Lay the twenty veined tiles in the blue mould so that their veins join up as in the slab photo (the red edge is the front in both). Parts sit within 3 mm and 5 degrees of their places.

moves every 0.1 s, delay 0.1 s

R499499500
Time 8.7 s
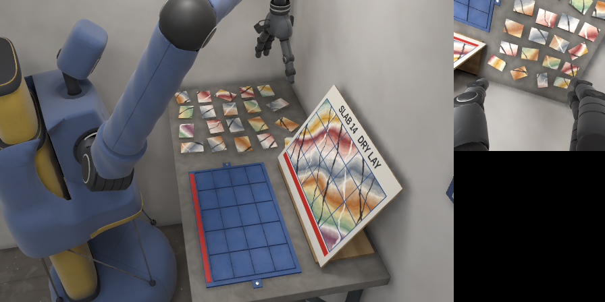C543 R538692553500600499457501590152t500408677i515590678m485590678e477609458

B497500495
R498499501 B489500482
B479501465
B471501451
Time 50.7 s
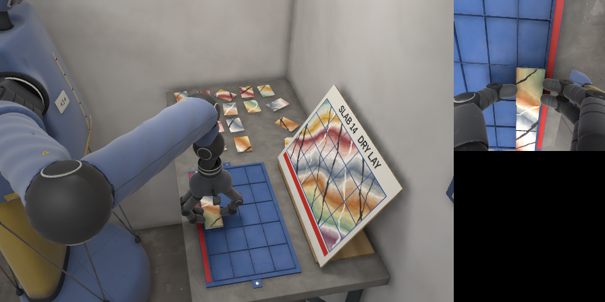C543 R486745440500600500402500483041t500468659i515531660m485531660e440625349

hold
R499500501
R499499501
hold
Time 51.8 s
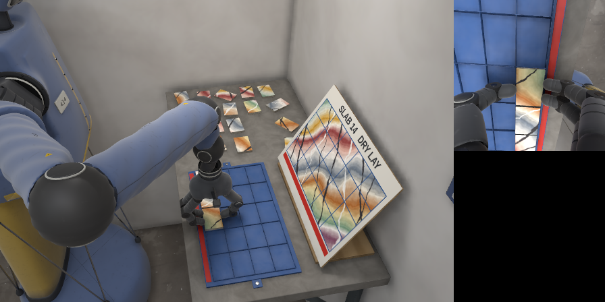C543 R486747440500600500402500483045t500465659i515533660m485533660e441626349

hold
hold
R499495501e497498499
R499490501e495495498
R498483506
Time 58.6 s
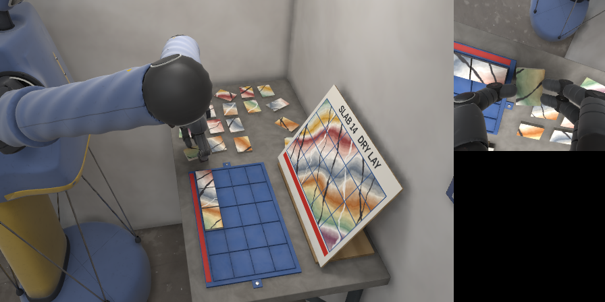C543 R474738496500600501465499594041t500467659i515531661m485531661e474612395

R513499437499531500500e463514439
R513498437498531500500
R513498438499531500500
R513498437499531500500e457521447
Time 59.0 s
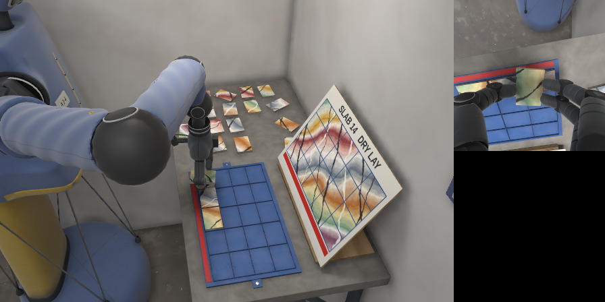C543 R479738468500600501511499599041t500467659i515531661m485531661e458618368

R513498436498531500500e457520453
R513498439498531500500e459521459
R512498443499531500500e461522464
R511498449499531500500e466519471
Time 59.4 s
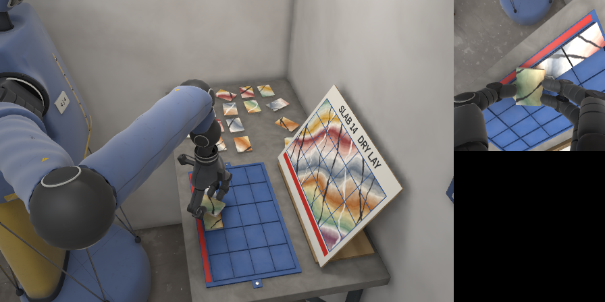C543 R484738441500600501555499583041t500467659i515531661m485531661e438628346

R508500461498530500500
R507501472498531500500
R504503485498528500500
R502506493498525499500
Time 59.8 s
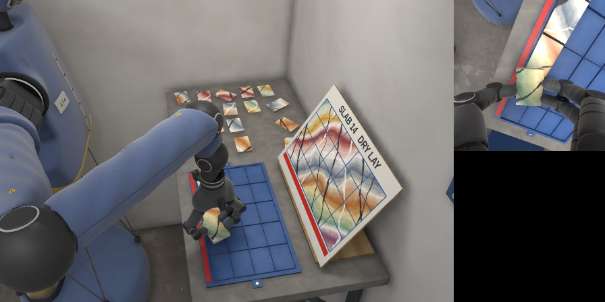C543 R488739423499600501587500549041t500467659i515531661m485531661e427635336

R501507498499520499500e500503500
R500507501500514500500e500503499
R499504502500508500500
R499501501
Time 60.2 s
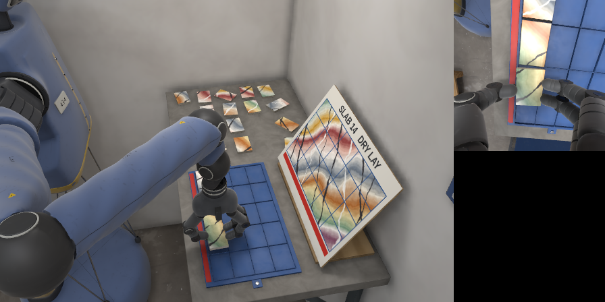C543 R489742420500600500598500520041t500467659i515531661m485531661e426637336

hold
hold
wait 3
R499501501
R499504500
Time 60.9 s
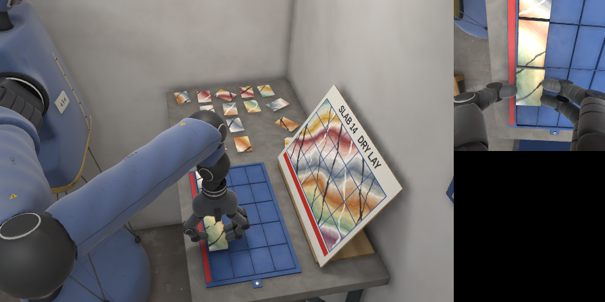C543 R489743420500600500598500518041t500467659i515531661m485531661e426638336

R499506500
R499506500
R499504501
R499501501
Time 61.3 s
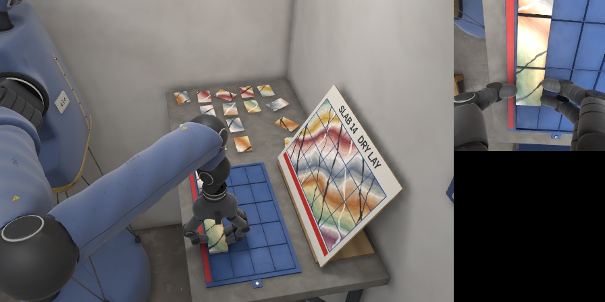C543 R489746420500600500598500518041t500467659i515531661m485531661e427639336

R499500501
hold
hold
Rt500507497i500495498m500495498
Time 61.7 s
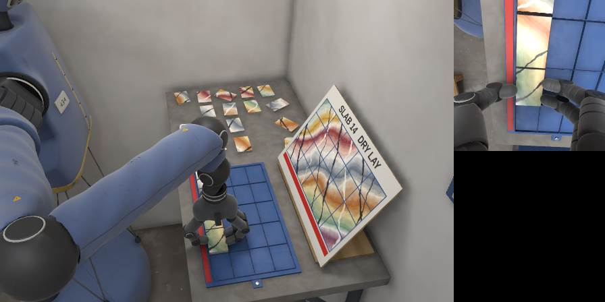C543 R489747420500600500598500518041t500467660i515531661m485531660e427639336

Rt500502499i500498499m500498499
Rt500499500i500501500m500501500
Rt500498500i500502500m500502500
Rt500496500i500504500m500504500
Rm500504501
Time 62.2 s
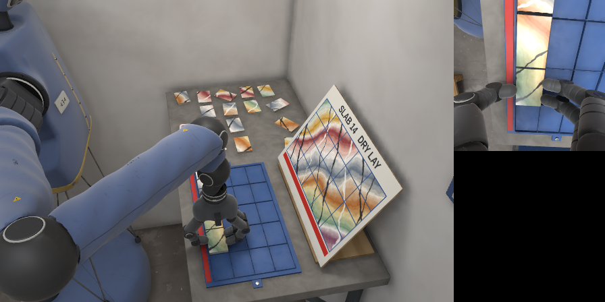C543 R489747420500600500598500518043t500466659i515532660m485532660e427639336

Rm500502500
hold
R499497501t500500499
R499492501
R498486503
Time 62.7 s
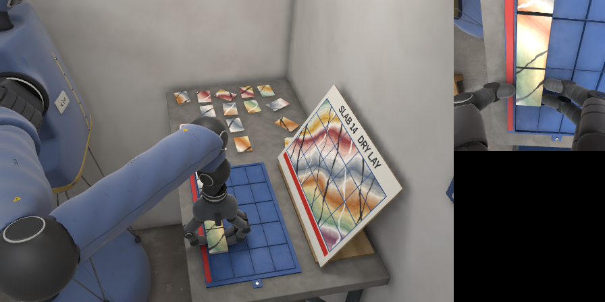C543 R489747420500600500598500518049t500463659i515535660m485535660e427639336

R496480510499495500500
R495478519499489500500e507486507
R492484535500480500500e517481516
R488492549500472500500e528480524
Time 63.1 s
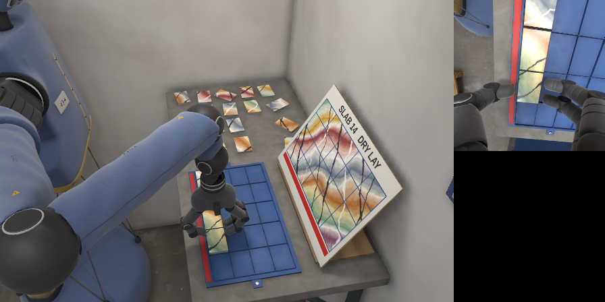C543 R488740424500600500597500526049t500464659i515535660m485535660e429635338

R485496560500466500500e536480531
R484498565500464500500e540480537
R484499565501463500500e540481543
R483499565501462501500e540483546
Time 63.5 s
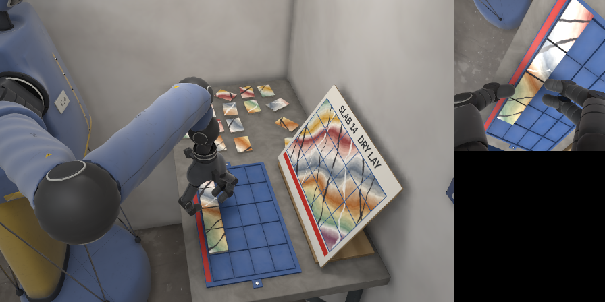C543 R483738448501600499574500568049t500464659i515535660m485535660e445624353

R483499565501462501500e540485550
R483499566501462500500e539487553
R483498567501462500500e537488557
R483499566501462501500e534490559
